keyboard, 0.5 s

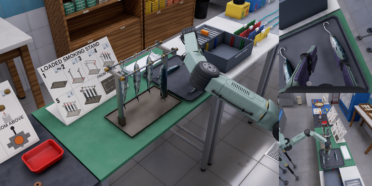R 312 858 1321, 32 93 18, 35 6 -93, 46. Base. Camera 947, -2 61 79, 100 2 0

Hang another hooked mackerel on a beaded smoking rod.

> a113 f3 w63 k3 q18 j18
